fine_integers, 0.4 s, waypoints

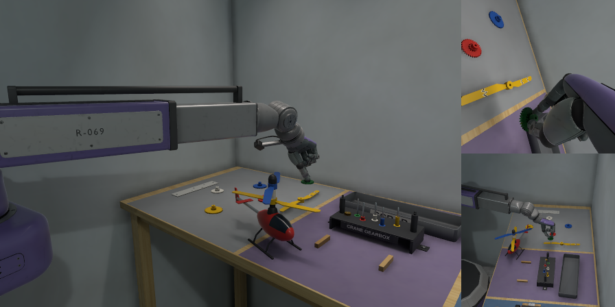R 790 -279 118, 14 -35 -93, 95 30 3, 0, tips 15 40 122, 16 61 122, 7 32 73, -8 29 66, -17 31 58. Base. Camera -100 -628 399, 80 56 -22, 57 -82 -3
79027,-27859,11808,16614,22553,-2825,0,1489,3976,12160,1617,6143,12213,660,3241,7298,-775,2885,6563,-1704,3054,5819,0,0,0

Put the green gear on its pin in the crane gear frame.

77754,-38331,12931,19808,20119,-3554,0,1689,4876,11860,1693,5544,12111,659,3228,7263,-796,2894,6376,-1643,3061,5909,20,7,0
